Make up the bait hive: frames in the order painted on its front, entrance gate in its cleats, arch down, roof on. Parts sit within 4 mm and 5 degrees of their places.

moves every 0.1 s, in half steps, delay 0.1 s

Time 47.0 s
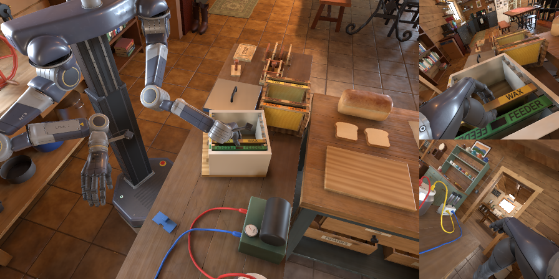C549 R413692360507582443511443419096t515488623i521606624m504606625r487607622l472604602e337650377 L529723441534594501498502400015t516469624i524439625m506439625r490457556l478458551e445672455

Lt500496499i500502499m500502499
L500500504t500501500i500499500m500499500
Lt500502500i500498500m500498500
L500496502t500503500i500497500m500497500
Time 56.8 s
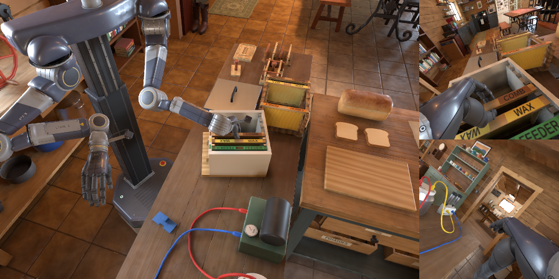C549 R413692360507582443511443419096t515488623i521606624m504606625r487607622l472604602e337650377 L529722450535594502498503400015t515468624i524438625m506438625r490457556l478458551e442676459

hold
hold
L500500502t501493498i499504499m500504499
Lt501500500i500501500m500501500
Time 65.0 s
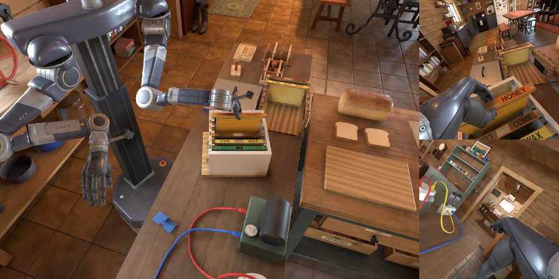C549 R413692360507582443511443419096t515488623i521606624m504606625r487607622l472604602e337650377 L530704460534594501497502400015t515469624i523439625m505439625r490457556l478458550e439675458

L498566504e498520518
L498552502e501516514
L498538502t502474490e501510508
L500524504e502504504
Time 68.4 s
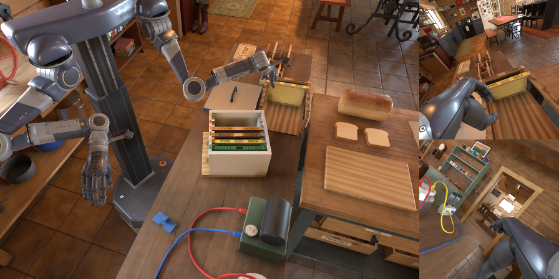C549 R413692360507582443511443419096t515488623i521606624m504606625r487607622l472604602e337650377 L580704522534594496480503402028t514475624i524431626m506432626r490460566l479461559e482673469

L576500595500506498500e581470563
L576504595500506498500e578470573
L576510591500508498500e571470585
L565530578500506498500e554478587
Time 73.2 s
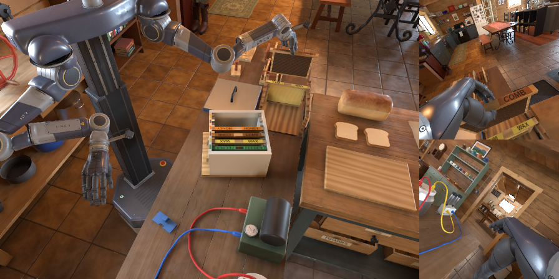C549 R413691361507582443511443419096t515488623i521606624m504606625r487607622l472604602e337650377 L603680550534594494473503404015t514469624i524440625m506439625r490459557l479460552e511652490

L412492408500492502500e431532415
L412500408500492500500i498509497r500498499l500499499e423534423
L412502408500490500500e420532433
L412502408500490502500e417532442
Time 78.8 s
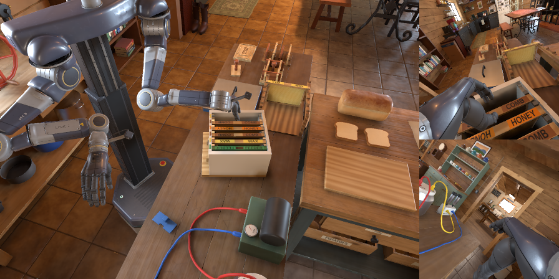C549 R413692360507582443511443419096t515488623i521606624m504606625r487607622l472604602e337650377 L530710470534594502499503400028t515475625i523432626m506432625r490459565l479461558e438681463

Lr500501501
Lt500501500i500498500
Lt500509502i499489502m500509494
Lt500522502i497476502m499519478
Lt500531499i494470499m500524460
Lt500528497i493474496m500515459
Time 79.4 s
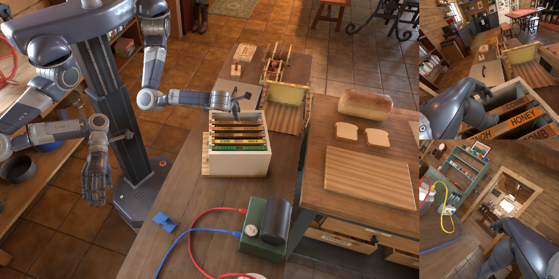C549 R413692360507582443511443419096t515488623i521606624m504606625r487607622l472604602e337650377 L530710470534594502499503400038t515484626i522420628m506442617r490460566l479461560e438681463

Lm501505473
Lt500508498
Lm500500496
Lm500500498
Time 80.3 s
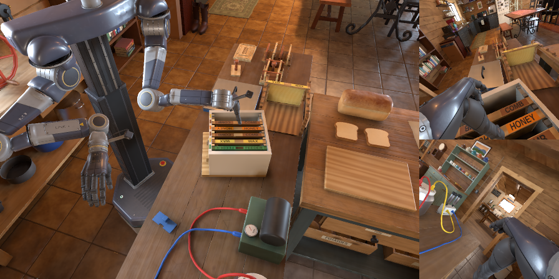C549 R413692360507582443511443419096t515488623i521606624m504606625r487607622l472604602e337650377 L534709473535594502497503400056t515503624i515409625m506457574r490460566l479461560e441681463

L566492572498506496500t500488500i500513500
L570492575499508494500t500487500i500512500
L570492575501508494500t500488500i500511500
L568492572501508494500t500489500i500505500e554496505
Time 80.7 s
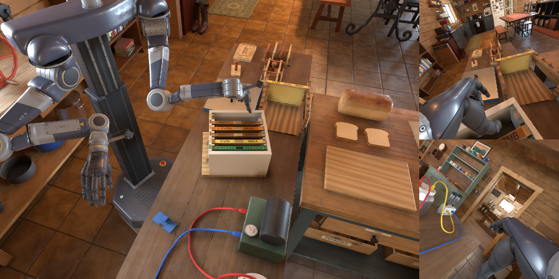C549 R413692360507582443511443419096t515488623i521606624m504606625r487607622l472604602e337650377 L547708487538593499492503400036t515490624i515422625m506457574r490460566l479461560e449682464

L570492573501508494500t500491500i500505500e556492505
L570492573501508494500t500499500i500504500e561494510
L570494573501508494500t501495499i501510499m500500498r500500498l500499498e563492514
L570494573499508494500t500500499i500501500m500499500r500500501l500499500
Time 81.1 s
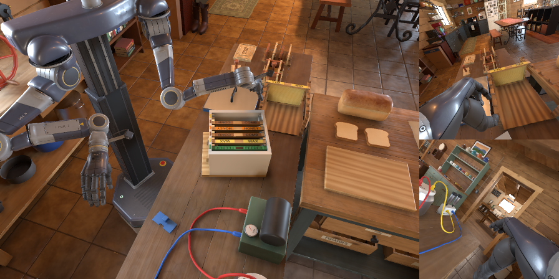C549 R413692360507582443511443419096t515488623i521606624m504606625r487607622l472604602e337650377 L565706504541591497486504401022t515480624i515429625m506457574r490460566l479461559e466680466

L568492572499508494500t500493499i500505499m500500499r500500499l500500499
L568492572501508494500t499499501i499496501m500500501r500500501l500500501
L570492573501508492500t500499501m500500501
L570492573501506492500e569478532
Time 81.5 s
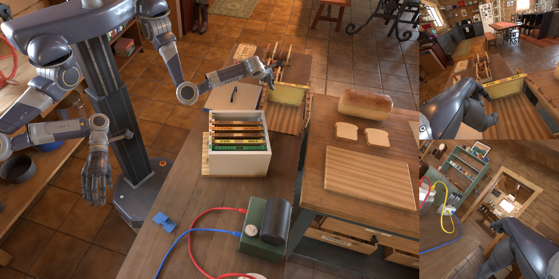C549 R413692360507582443511443419096t515488623i521606624m504606625r487607622l472604602e337650377 L580705520544589495480504402017t515476624i515432625m506457573r490460565l478461559e481677472

L570494571499506494500i500499500
L568500570499508494500
L564518566501508494500
L555540557501506494500
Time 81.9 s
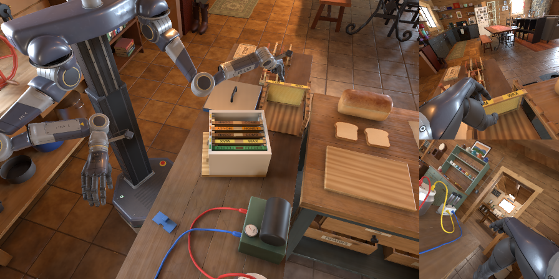C549 R413692360507582443511443419096t515488623i521606624m504606625r487607622l472604602e337650377 L594704534547588492476505403019t515477625i515429626m506456574r490460566l478461559e493673479

L539552540500504496500
L518554520
L506542505500502498500
hold
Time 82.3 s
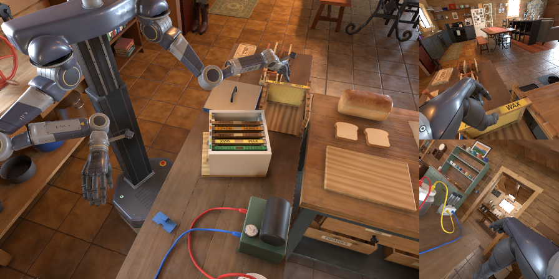C549 R413691360507582443511443419096t515488623i521606624m504606625r487607622l472604602e337650377 L603715544549587491473505404019t515477625i515429626m506456574r490460566l478461559e499673490

hold
hold
L498500500
L498510500
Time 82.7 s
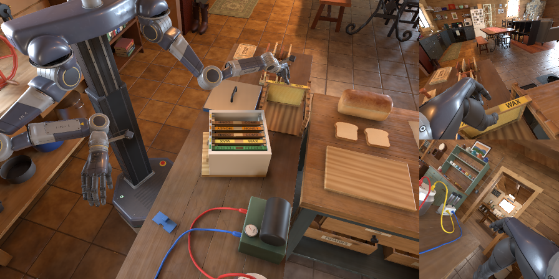C549 R413692360507582443511443419096t515488623i521606624m504606625r487607622l472604602e337650377 L604717543549586491472506404019t515477625i515429626m506456574r490460566l478461559e499674491

L498526500
L496532502e499504506
L496530502
L498520500
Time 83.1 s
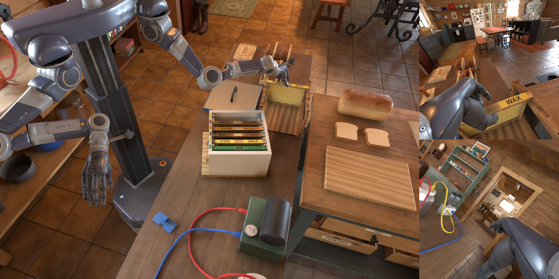C549 R413692360507582443511443419096t515488623i521606624m504606625r487607622l472604602e337650377 L603722543549587491472506404019t515477625i515429626m506456574r490460566l478461559e498675492

hold
hold
hold
hold
hold
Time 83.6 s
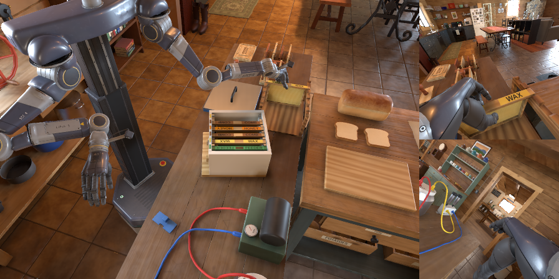C549 R413692360507582443511443419096t515488623i521606624m504606625r487607622l472604602e337650377 L603725543549587491472506404019t515477625i515429626m506456574r490460566l478461559e498676492

hold
L498496502
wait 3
Lt500494500i500506500
hold
Lt500494500i500506500
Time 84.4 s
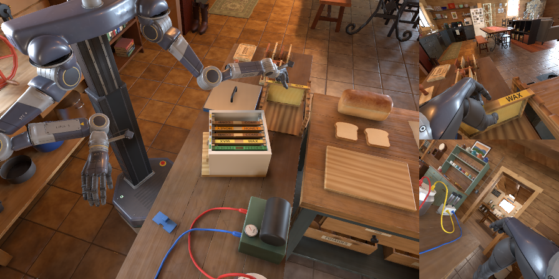C549 R413692360507582443511443419096t515488623i521606624m504606625r487607622l472604602e337650377 L603725543549587491472506404017t515476625i515430626m506456574r490460566l478461559e498676492

Lt500495500i500507500
Lt500496500i501507500
Lt500495500i501507500
Lt500495498i501505498
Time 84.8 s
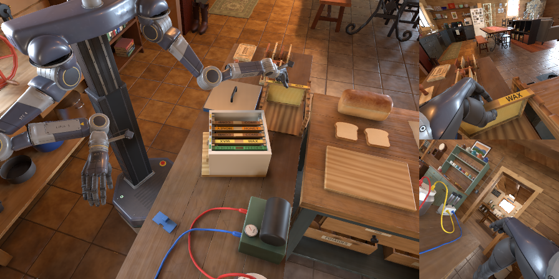C549 R413692360507582443511443419096t515488623i521606624m504606625r487607622l472604602e337650377 L603725543549586491472506404008t515470625i516438626m506456574r490460566l478461559e498676492

Lt500490496i501509496m500500497r500500498l501500498
L498500500t501486495i502513495r500500497
Lm500500497l501500497
L498488500m500500497r500500497
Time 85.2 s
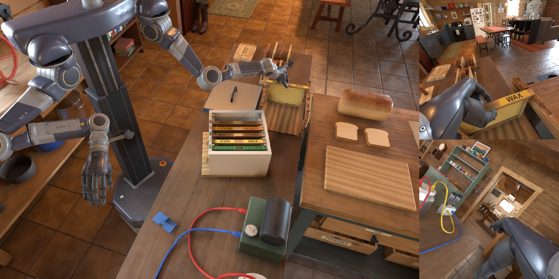C549 R413692360507582443511443419096t515488623i521606624m504606625r487607622l472604602e337650377 L603725543549587491472506404006t515469624i516439625m506456572r490460564l479461558e498676492

L496470502m500500497r500500497l500500498
L498444502m500500497l500500498
L498418502m500500497r500500497l500500498
L498398500
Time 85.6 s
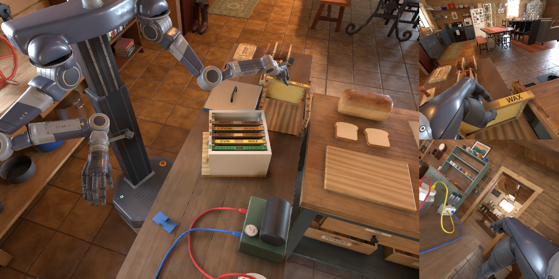C549 R413692360507582443511443419096t515488623i521606624m504606625r487607622l472604602e337650377 L603719543549586491472506404006t515469624i516439626m506456569r490460561l479460555e498674490

L498384500m500500497r500499497l500499498e520454474
L494378499
L490376497t502487497m500500497l500499498
L472394479500496500500r499499499
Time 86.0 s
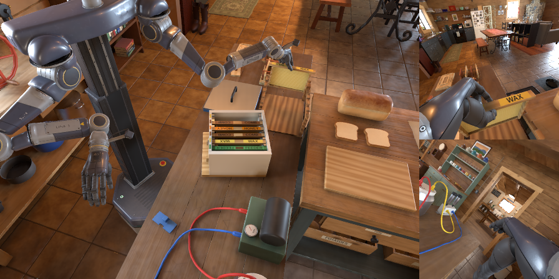C549 R413692360507582443511443419096t515488623i521606624m504606625r487607622l472604602e337650377 L603694543550586491472506404006t515469624i516439626m506456566r490459558l479460553e502665485

L442426451500494500500
L420458431500492500500m500499499l500499499e444508431
L407482421500490502500m500499499r500499499e426522431
L403498417500490502500e415532440
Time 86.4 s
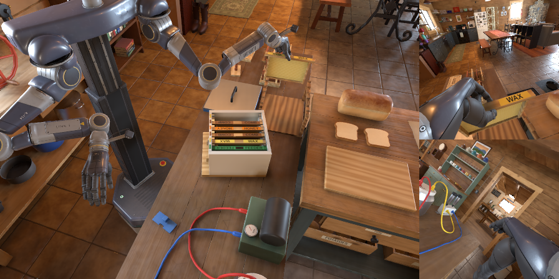C549 R413691360507582443511443419096t515488623i521606624m504606625r487607622l472604602e337650377 L592677533550586493476506403006t515469624i516439626m506456564r490459557l478459552e496662474

L405502419500490500500e410534450
L405502421498490500500e407532460
L405502421500490502500e407530467
L405502421500490502500e406526475
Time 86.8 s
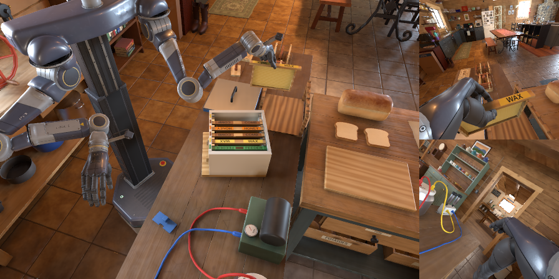C549 R413692360507582443511443419096t515488623i521606624m504606625r487607622l472604602e337650377 L569676513551586496484505401007t515469624i516439626m506455563r490458556l478458551e471671461

L405502419500490502500e407524484
L407500419500490500500e410520492
L407500419500490500500t503487496r500499499e414516498
L410502424500490502500e424512501
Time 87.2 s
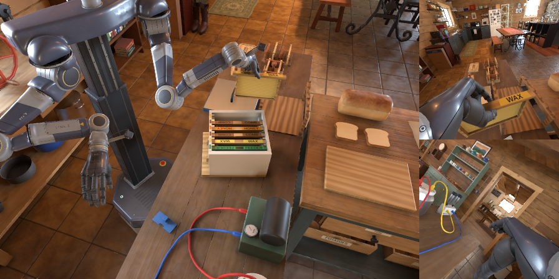C549 R413692360507582443511443419096t515488623i521606624m504606625r487607622l472604602e337650377 L550676497551586500491505401007t515469624i516439626m506455563r490458556l478458551e456675459

L416506430500492502500e431510506
L433516444500494502500e445512511
L457526464500494500500e463514515
L479526484
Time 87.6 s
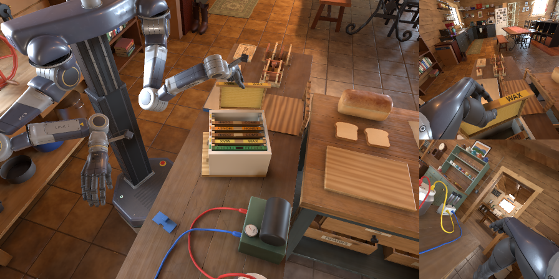C549 R413692360507582443511443419096t515488623i521606624m504606625r487607622l472604602e337650377 L532678481550586502497505400007t516468624i516439626m506455563r490457556l478458551e440678460

L492514495
hold
hold
L500498504
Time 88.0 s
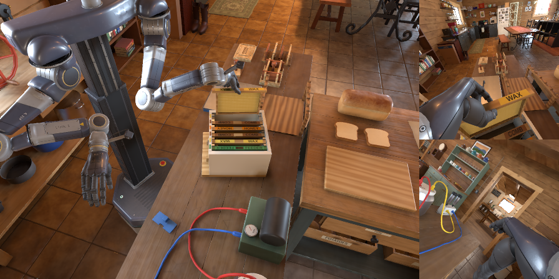C549 R413692360507582443511443419096t515488623i521606624m504606625r487607622l472604602e337650377 L529681479550586503498505400007t516468624i516439626m506455563r490457556l478458551e437680462

hold
hold
L501500506
hold
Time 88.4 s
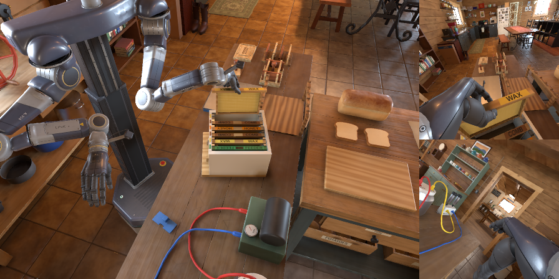C549 R413692360507582443511443419096t515488623i521606624m504606625r487607622l472604602e337650377 L529681479550586503498505400007t516468624i516439626m506455563r490457556l478458551e437680462

hold
L500500504
hold
L500502502
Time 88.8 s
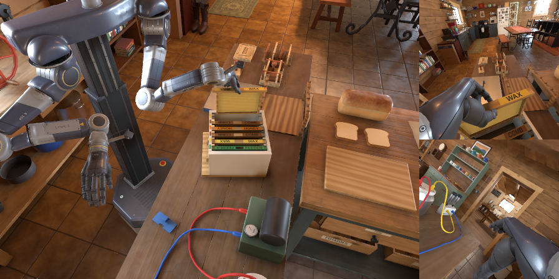C549 R413692360507582443511443419096t515488623i521606624m504606625r487607622l472604602e337650377 L530681479550586503498505400007t516468624i516439626m506455563r490457556l478458551e437680462

L500516502
L500534500
L498550500
L498562502
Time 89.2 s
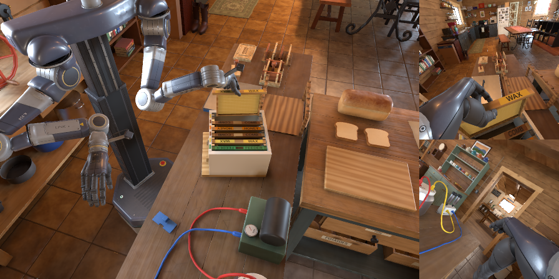C549 R413692360507582443511443419096t515488623i521606624m504606625r487607622l472604602e337650377 L530685479550586503498505400007t516468624i516439626m506455563r490457556l478458551e437682464

L500574504500500502500e487526531
L500582502e487524533
L500584502e489526535
L500580504e491524533
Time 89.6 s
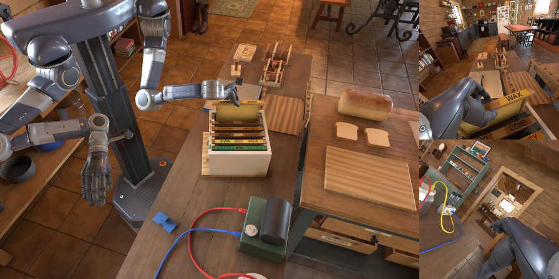C549 R413692360507582443511443419096t515488623i521606624m504606625r487607622l472604602e337650377 L530704478550587504498505400007t516468624i516439626m506455563r490457556l478458551e433689474

L498568502e494518528
L498554502e496512520
L500540502e499508514
L500528502e499504508
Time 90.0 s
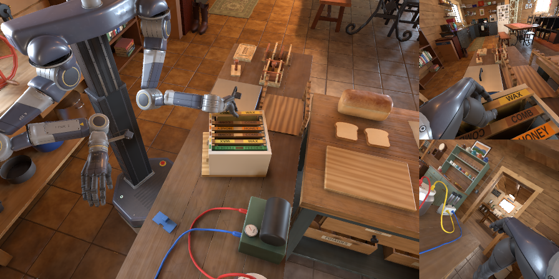C549 R413692360507582443511443419096t515488623i521606624m504606625r487607622l472604602e337650377 L529717479550587504498505400007t516468624i516439626m506455563r490457556l478458551e433692478

Le500502502
L500502504
hold
hold
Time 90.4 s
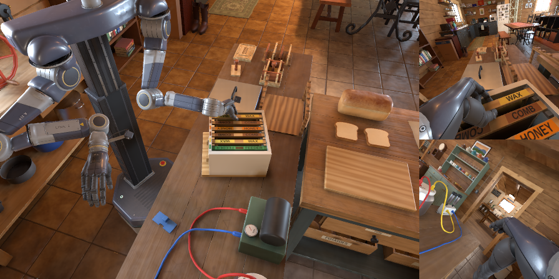C549 R413692360507582443511443419096t515488623i521606624m504606625r487607622l472604602e337650377 L529721478550587504498505400007t516468624i516439626m506455563r490457556l478458551e433693479

hold
hold
L500500502502500500500t500494498i500507498
L502498502504500498500t500499500i500499500
L502498502508500499500t500501500i500498500
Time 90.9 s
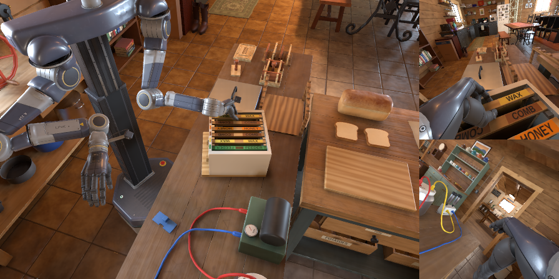C549 R413692360507582443511443419096t515488623i521606624m504606625r487607622l472604602e337650377 L530721479549587504498506400007t516469624i516439626m506455563r490457556l478458551e433693479

L500498502512500499500t500502500i500497500
L498496502518500500500t501503500i500496500
L498496502522502500500t500504500i500495500m500500502r500501502l500501501
L500498502518500500500t499503500i499495500m500499504r500502506l501503503
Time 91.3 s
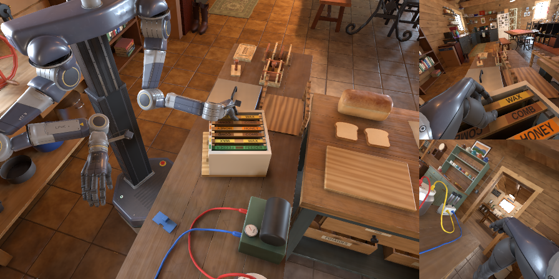C549 R413692360507582443511443419096t515488623i521606624m504606625r487607622l472604602e337650377 L530720479550586513498516401011t516471625i516437625m506455563r490457556l478458551e434693479

L499498506512500499500t499501500i499494500m500500505r500501504l500501504
L499494506504500500500m500501508r500503504l500501503
L499486506498500502500r500501505l500499504
L499474506494500501500i499495501m500500503l501501504
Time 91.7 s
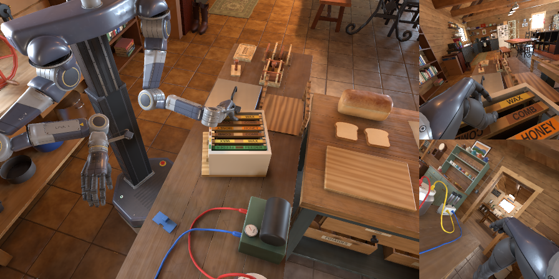C549 R413692360507582443511443419096t515488623i521606624m504606625r487607622l472604602e337650377 L530719479550584521498525403014t516474625i516433625m506456570r490460561l478460555e434693478

L500460504490500499500i499499501m500500502l501501504
L500440502488500499500i500502500r500500502e496484476
L500424502486500501500e497476466
L500418502484500501500m500500502r500500501e503472462
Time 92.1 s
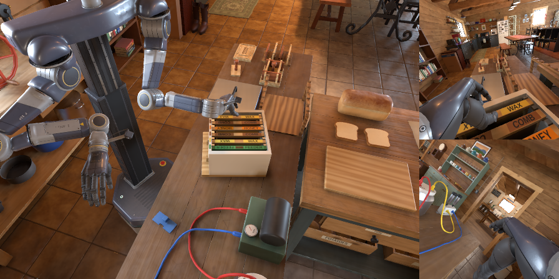C549 R413692360507582443511443419096t515488623i521606624m504606625r487607622l472604602e337650377 L530708479550586514498517402015t516474625i515431626m506456573r490460566l479461559e434690474

L500422502484500501500e507472463
L500438504488500499500i500501500e507474466
L500454504490500499500e506480474
L500474504
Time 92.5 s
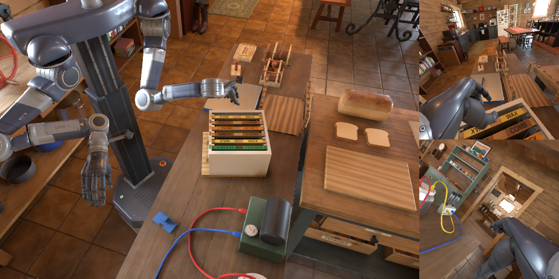C549 R413692360507582443511443419096t515488623i521606624m504606625r487607622l472604602e337650377 L529693479550587505498507400015t516474625i515432625m507456574r490460566l479461559e435684467

hold
hold
hold
hold
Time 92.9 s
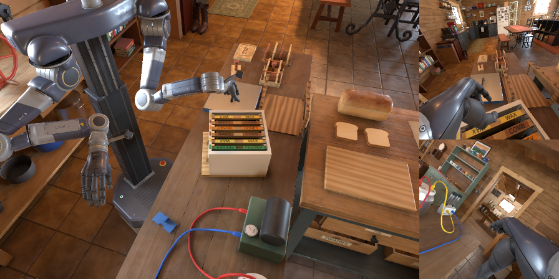C549 R413692360507582443511443419096t515488623i521606624m504606625r487607622l472604602e337650377 L529691479550587503498505400014t516474625i515432625m507456574r490460566l479461559e435684466

L500500502
L500502500
hold
hold
hold
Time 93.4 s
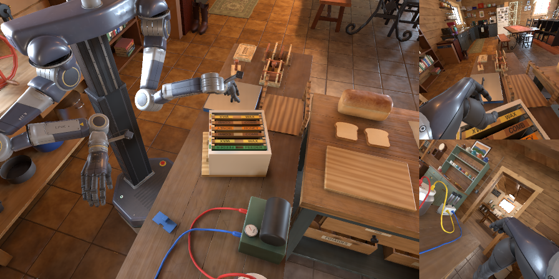C549 R413692360507582443511443419096t515488623i521606624m504606625r487607622l472604602e337650377 L529691478550587504498505400014t516474625i515432625m507456574r490460566l479461559e435684466

B498497500
B491488500
B483476500
B475465500
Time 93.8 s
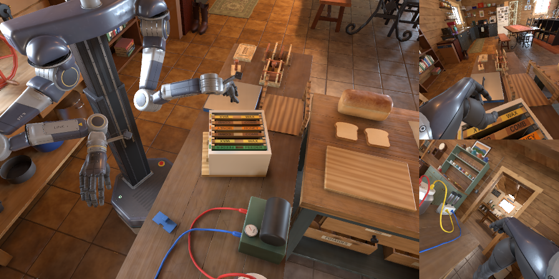C549 R410692360507582443512443419096t515488623i521606624m504606625r487607622l472604602e335650377 L527692478549587503498505400014t516474625i515432625m507456574r490460566l479461559e433684466

B470458500
R488500497500500498500 B467454501
B468455501
L506502503 B471460500
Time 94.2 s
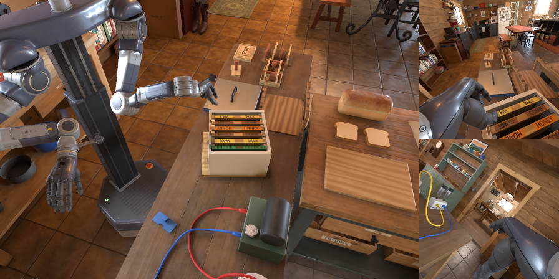C549 R385691354508582443511443419096t515488623i521606624m504606625r487607622l472604602e313650372 L502691473550586504498505400014t516474625i515432625m507456574r490460566l479461559e411684462

B477468500
B485479500
B494491500
hold
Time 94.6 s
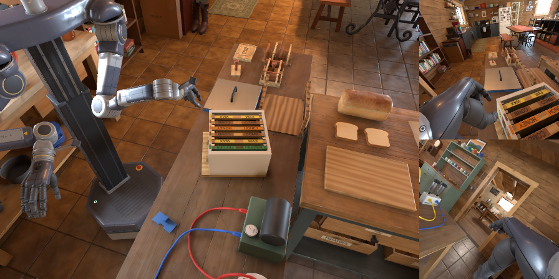C549 R370692351508582443511443419096t515488623i521606624m504606625r487607622l472604602e297651368 L487690469550586504498505400014t516474625i515432625m507456574r490460566l479461559e394684458

hold
hold
hold
hold
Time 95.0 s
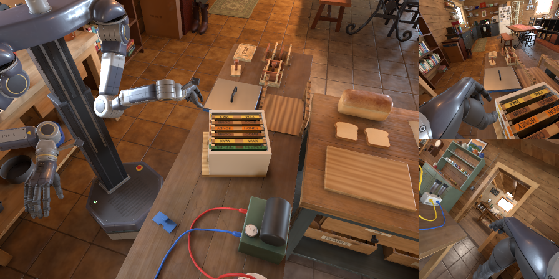C549 R372692351507582443511443419096t515488623i521606624m504606625r487607622l472604602e296650368 L489691470550587504498505400014t516474625i515432625m507456574r490460566l479461559e394684458

hold
hold
hold
hold
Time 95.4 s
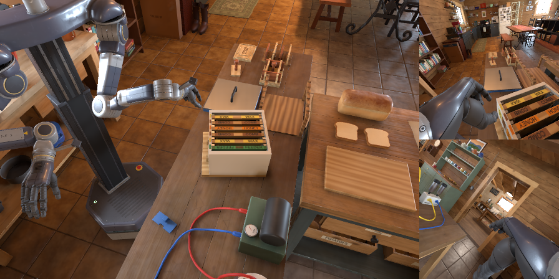C549 R371692351508582443511443419096t515488623i521606624m504606625r487607622l472604602e296650368 L487691470550587504498506400014t516474625i515432625m507456574r490460566l479461559e393684458

E499500
E484503
E455509
E422516
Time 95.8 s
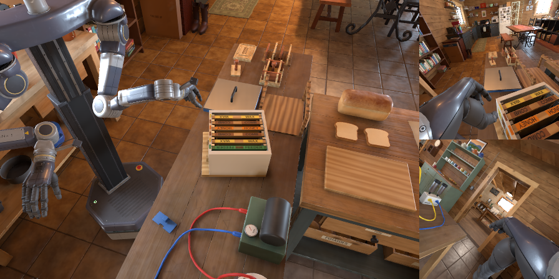C549 R371692351508582443511443419096t515488623i521606624m504606625r487607622l472604602e296650368 L488691470550587504498505400014t516474625i515432625m507456574r490460566l479461559e393684458

E396522
E387524
E396522
E423516
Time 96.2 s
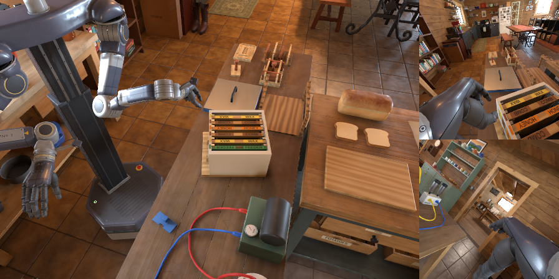C549 R371692351507582443511443419096t515488623i521606624m504606625r487607622l472604602e296650368 L488691470550587504498505400014t516474625i515432625m507456574r490460566l479461559e393684458

hold
hold
hold
hold
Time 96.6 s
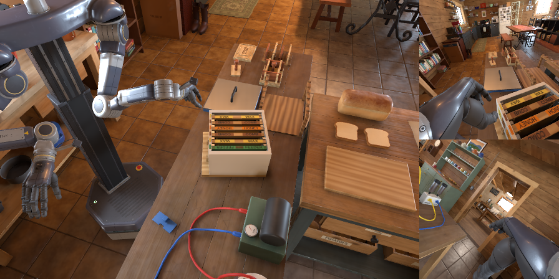C549 R371692351507582443511443419096t515488623i521606624m504606625r487607622l472604602e296650368 L488691470550587504498505400014t516474625i515432625m507456574r490460566l479461559e393684458

hold
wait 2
L500500486500512500500t500507500i500494500
L500500464499524498500
L500500445499536498500
